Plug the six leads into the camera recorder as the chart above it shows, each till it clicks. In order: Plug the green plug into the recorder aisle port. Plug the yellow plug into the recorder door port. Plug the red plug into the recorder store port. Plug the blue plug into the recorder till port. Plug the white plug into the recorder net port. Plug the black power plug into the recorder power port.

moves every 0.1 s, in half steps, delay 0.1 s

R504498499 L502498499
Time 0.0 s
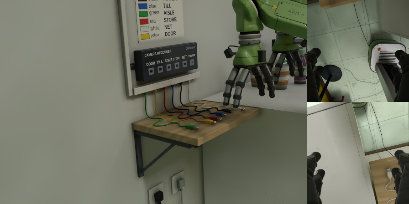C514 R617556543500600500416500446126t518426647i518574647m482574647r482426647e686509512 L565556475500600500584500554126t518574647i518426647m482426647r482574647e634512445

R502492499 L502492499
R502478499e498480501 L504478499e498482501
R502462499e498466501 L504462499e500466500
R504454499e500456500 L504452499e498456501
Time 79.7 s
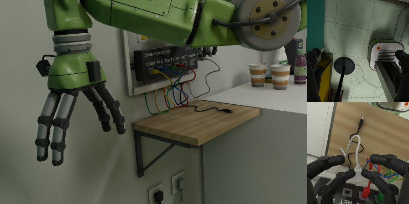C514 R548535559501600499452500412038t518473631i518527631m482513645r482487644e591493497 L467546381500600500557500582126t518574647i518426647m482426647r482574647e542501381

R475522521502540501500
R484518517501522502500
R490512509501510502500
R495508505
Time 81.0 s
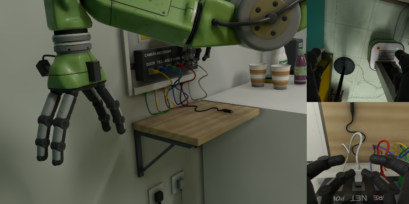C514 R539540566500600500430500429038t518473631i518527631m482513645r482487644e583496505 L467546382500600500557500582126t518574647i518426647m482426647r482574647e542501381

R497498503
R495498505
R494498508
R492496508
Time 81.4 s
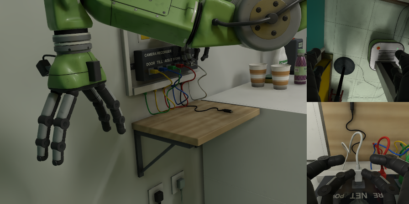C514 R538540567500600500430500429038t518473631i518527631m482513645r482487644e582496507 L467546381500600500557500582126t518574647i518426647m482426647r482574647e542501381

R490498509
R490498511
R490498511
R490498511
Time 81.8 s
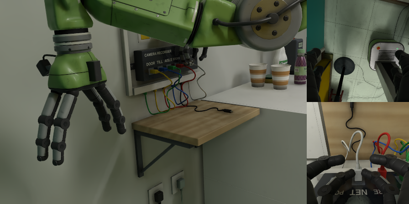C514 R537540569500600500430500429038t518473631i518527631m482513645r482488644e581495508 L467546381500600500557500582126t518574647i518426647m482426647r482574647e542501381

R492500508
hold
R499498502
R500498500
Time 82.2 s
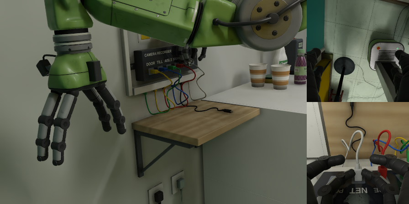C514 R536540569500600500430500429038t518473631i518527631m482513645r482487644e580494509 L467546381500600500557500582126t518574647i518426647m482426647r482574647e542501381

R500498500
hold
hold
hold
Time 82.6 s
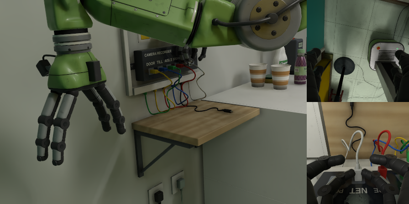C514 R536540569500600500430500429038t518473631i518527631m482513645r482487644e580495509 L467546381500600500557500582126t518574647i518426647m482426647r482574647e542501381

Rm500510500r500490499
Rm500509499r500492498
Rm500508498r500492498
Rm500506500r500493501
Rm500501502r500498503
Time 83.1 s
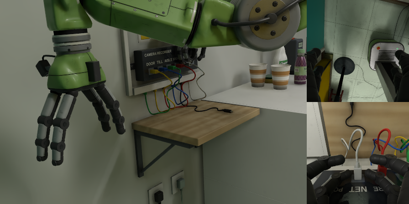C514 R536540570500600500430500429038t518473631i518527631m482521643r482480643e580495509 L467546382500600500557500582126t518574647i518426647m482426647r482574647e542501381

Rm500499503r500501503
Rm500497502r500503502
hold
hold
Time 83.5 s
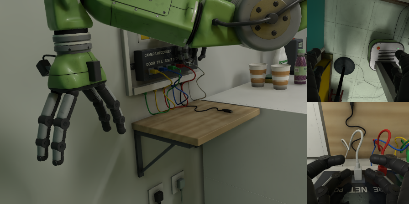C514 R536540569500600500430500429038t518473631i518527631m482521646r482479646e580495509 L467546381500600500557500582126t518574647i518426647m482426647r482574647e542501381

R503496497t500506500i500497500m500516499r500485499
R507492494t500507500i500495500m500516489r500485489
R513486488t500503500i500495500m500509485r500491485
R520482480500498500500t500497500i500496500m500501487r500499487
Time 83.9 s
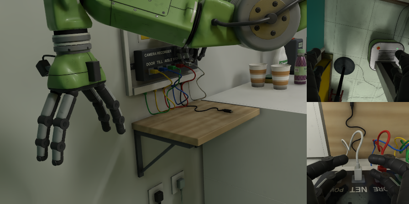C514 R537539569500600500430500429028t518479631i518523631m482531640r482470640e581495508 L467546382500600500557500582126t518574647i518426647m482426647r482574647e542501381

R528478474500488500500t500495500m500494494r500506494
R535476468500476500500t500497499m500491498r500509498
R542478462500458500500t500504499m500494499r500506499
R547484459499442498500t500505500m500494500r500506500
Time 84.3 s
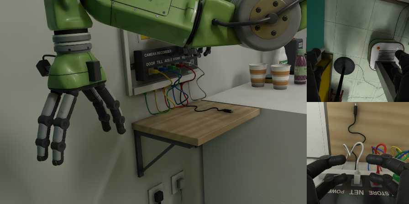C514 R543535564500600501439500421030t518475631i518521631m482525631r482475631e585494504 L467546381500600500557500582126t518574647i518426647m482426647r482574647e542501381

R550496456499422498500t500502499i500496498m500496498r500503498
R553510457499406498500t500506497i500487494m500488494r500512494
R550526460499396498500t500499500i500499500m500499500r500501500
R545536466498394499500t500504499i500495498m500492498r500508498
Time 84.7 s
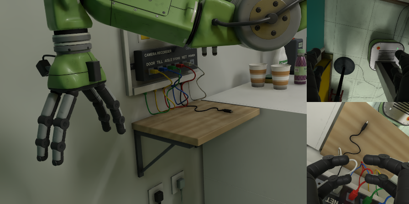C514 R553535555500600501493501400016t518481629i518513628m482517628r482483627e593494494 L467546381500600500557500582126t518574647i518426647m482426647r482574647e542501381

R538548471498392501500t500498502i500507503m500504503r500495503e528524466 Le498498501
R532556479500392500500t500499501i500506502m500504502r500496502
R527562485500392500500
R520562489500392500500
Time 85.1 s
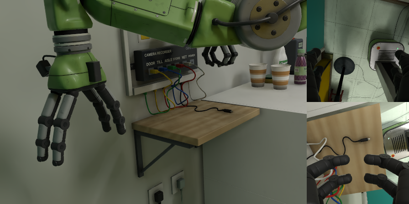C514 R560545550500600500564500423023t518480630i518519630m482519630r482481630e599498486 L467546381500600500557500582126t518574647i518426647m482426647r482574647e542501381

R516564492500394500500
R513566495502394499500
R508568498500392500500
R503566503500394500500
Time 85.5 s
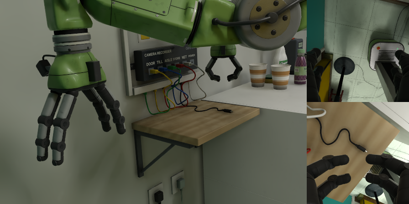C514 R563559548500600500599500489025t518479630i518520630m482520631r482480630e602501483 L467546381500600500557500582126t518574647i518426647m482426647r482574647e542501381

R498558507501402502500
R496550509501414502500
R494540508501432502500
R494530508502450501500
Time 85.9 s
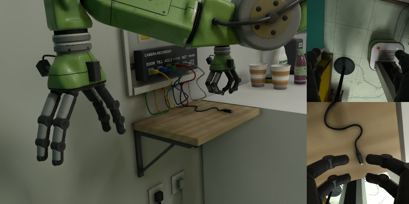C514 R562571550500600499585500553025t518479630i518520630m482520631r482480630e601503484 L467546381500600500557500582126t518574647i518426647m482426647r482574647e542501381

R495520505502468501500
R499512502500484500500
R499502502
hold
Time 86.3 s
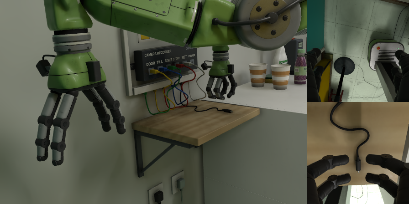C514 R561575551500600499572500569025t518479630i518520630m482520631r482480630e600504486 L467546381500600500557500582126t518574647i518426647m482426647r482574647e542501381

hold
hold
R503516497e501498498
R503532495
R503544495
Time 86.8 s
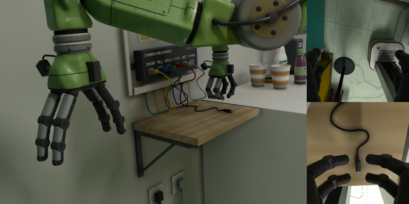C514 R561576551500600499572500569025t518479630i518520630m482520631r482480630e600504486 L467546381500600500557500582126t518574647i518426647m482426647r482574647e542501381

R503542497502498501500
R504536499
R501526498
R501518498
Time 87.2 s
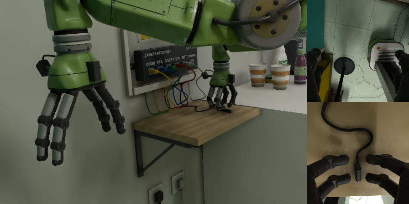C514 R561585551500600500572500570025t518479630i518520630m482520631r482480630e600507486 L467546381500600500557500582126t518574647i518426647m482426647r482574647e542501381

R501512498500500500500
R502508499
R500504500
R502502499
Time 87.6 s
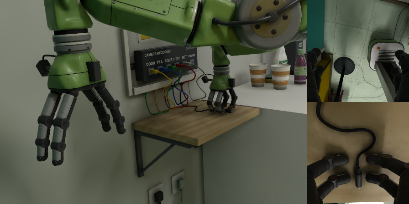C514 R561588551500600500572500570025t518479630i518520630m482520631r482480630e600508486 L467546381500600500557500582126t518574647i518426647m482426647r482574647e542501381

hold
hold
Rt500506500i500495500m500495500r500505500
hold
Rt500505500m500495500r500505500
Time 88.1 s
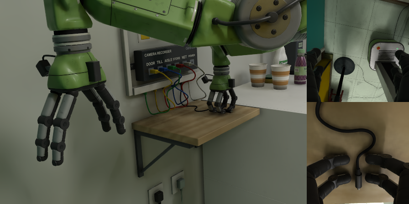C514 R561588551500600500572500570020t518482630i518518630m482518630r482482630e600508486 L467546381500600500557500582126t518574647i518426647m482426647r482574647e542501381

Rt500503500i500495500m500495500r500505500
Ri500495500m500495500r500505500
Rt500502500m500495500r500505500
Rt500503500i500495500m500501500r500500501
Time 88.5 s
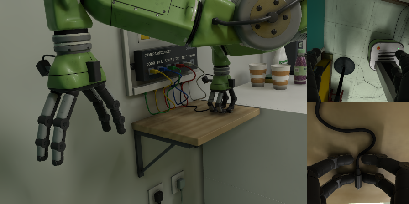C514 R561588551500600500572500570010t518486630i518513630m482513630r482487631e600508486 L467546381500600500557500582126t518574647i518426647m482426647r482574647e542501381

Rt500504500i500495500m500501500r500499500
Rt500504500i500495500
Rt500504500i500495500
Rt500504500i500495500
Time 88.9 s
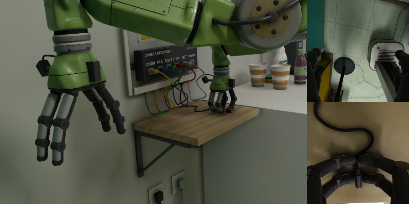C514 R561588551500600500572500570001t518491630i518507630m482514630r482486630e600508486 L467546381500600500557500582126t518574647i518426647m482426647r482574647e542501381

Rt500504500i500495500
Rt500504500i500495500
Rt500504497i500493496m500493497r500507497
Rt500512491i500481486m500481489r500519489
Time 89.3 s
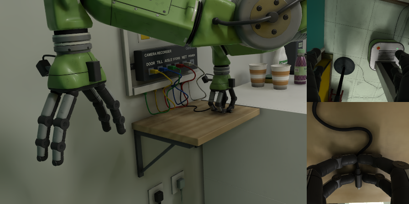C514 R561588551500600500572500570000t518492632i518507632m482514631r482486631e600508486 L467546381500600500557500582126t518574647i518426647m482426647r482574647e542501381

Rt500519484i500472475m500473480r500527480
Rt500520483i500470473m500472478r500528478
Rt500520483
Rr500527479
hold
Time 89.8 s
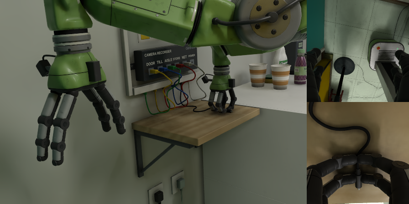C514 R561588551500600500572500570000t518492631i518506631m482511629r482489629e600508486 L467546381500600500557500582126t518574647i518426647m482426647r482574647e542501381

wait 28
R503498497
R507494494
R510484491
R513472488500504500500
R517460487500516500500
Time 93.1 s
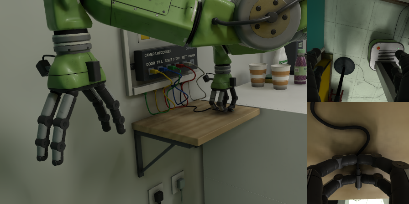C514 R562586550500600500572500570000t518492631i518506631m482511629r482489629e601508485 L467546382500600500557500582126t518574647i518426647m482426647r482574647e542501381

R517450487501532498500
R514438492501552498500
R511432495501570496500
R509428502500590494500
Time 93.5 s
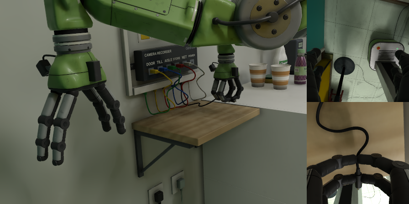C514 R565575548501600501588499547000t518492631i518506631m482511629r482489629e603505481 L467546381500600500557500582126t518574647i518426647m482426647r482574647e542501381

R505426505500604492500
R501426512500610492500e484488525
R498426515498612492500e480484536
R497428519496612493500
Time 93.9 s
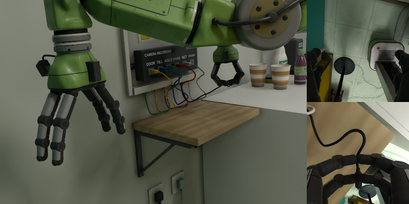C514 R566560549506600499597494475000t518492631i518506631m482511629r482489629e602502483 L467546381500600500557500582126t518574647i518426647m482426647r482574647e542501381

R494430524494612493500
R489434528492612494500
R484436533493612496500e478460557
R480444540493612496500e480454559
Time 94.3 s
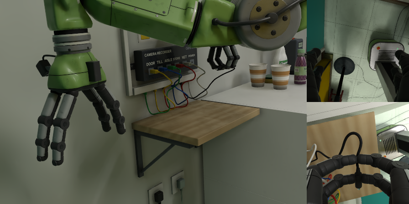C514 R564546554505599489549488413000t518492631i518506631m482511629r482489629e598497492 L467546381500600500557500582126t518574647i518426647m482426647r482574647e542501381

R475456546491610498500e482454558 Le500498500
R468476550492608500500e484474558
R464492553494604502500
R465508546497588503500t500520483
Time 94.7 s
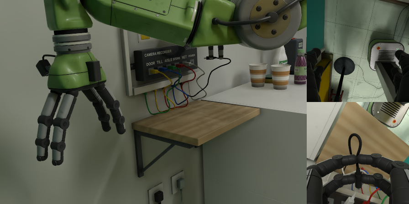C514 R558539564496598483473482405000t518492631i518506631m482511629r482489629e594489505 L467546381500600500557500582126t518574647i518426647m482426647r482574647e542501381

R467518540497570503500
R474524527499548502500
R480520520501530502500
R488514509
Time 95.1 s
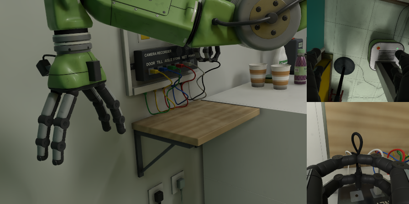C514 R551543572487598484435479427000t518492631i518506631m482511629r482489629e591494513 L467546382500600500557500582126t518574647i518426647m482426647r482574647e542501381

R493510504502504501500
hold
hold
R502498499
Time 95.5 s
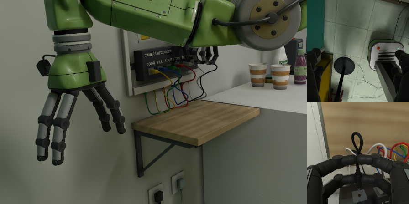C514 R549545573486598485432480430000t518492631i518506631m482511629r482489629e590496514 L467546381500600500557500582126t518574647i518426647m482426647r482574647e542501381

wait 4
R501498496
hold
hold
hold
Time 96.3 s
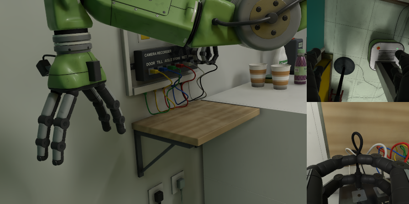C514 R549545573486598485432480429000t518493631i518506631m482511629r482489629e590496513 L467546381500600500557500582126t518574647i518426647m482426647r482574647e542501381

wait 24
R495496503
R489496507
R488496509
R491498506
R493498506
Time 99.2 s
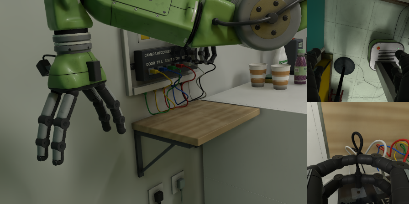C514 R547544575486598485432480429000t518493631i518506631m482511629r482489629e589495515 L467546381500600500557500582126t518574647i518426647m482426647r482574647e542501381

R497498503
R495498503
R495498503
R493496506
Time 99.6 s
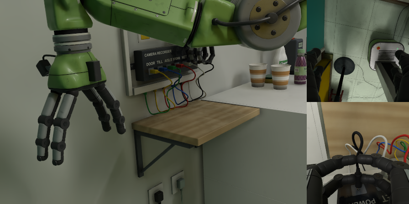C514 R546545576486598485432480429000t518493631i518506631m482511629r482489629e588494517 L467546382500600500557500582126t518574647i518426647m482426647r482574647e542501381

R492496508
R490498509
R488498509m500472479
R490496509
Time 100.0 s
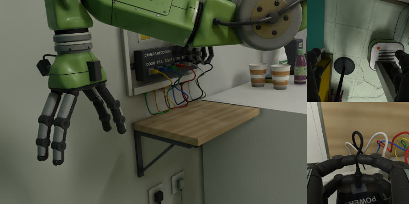C514 R545545577486598485432480429000t518493631i518506631m482511629r482489629e587493518 L467546381500600500557500582126t518574647i518426647m482426647r482574647e542501381

hold
R495496505
hold
R497496503
R500496500
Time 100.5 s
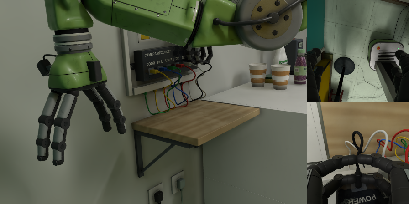C514 R544545578486598485432479430000t518493631i518506631m482511629r482489629e587493519 L467546381500600500557500582126t518574647i518426647m482426647r482574647e542501381

hold
hold
hold
R499498498m500473479
R501498498t500513489i500479482m500480486r500520486
